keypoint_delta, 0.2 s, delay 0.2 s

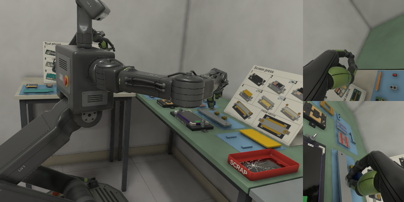R 308 319 1083, 23 94 24, 7 -26 96, 0, tips 15 42 123, 23 51 124, 6 63 126, -11 43 56, -22 42 51. L -281 172 1601, 17 94 30, -49 34 -80, 0, tips 33 -78 94, 29 -110 121, 5 -40 64, -10 -37 59, -22 -38 55. Base. Camera 403, 2 28 96, 100 -8 0

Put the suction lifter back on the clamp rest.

R569504524507501462518504461t503514495i499497498m499487494r500500500l501500500 L500500500500501501500500501t500500501i500500500m500500500r500500500l500500500 B500500500
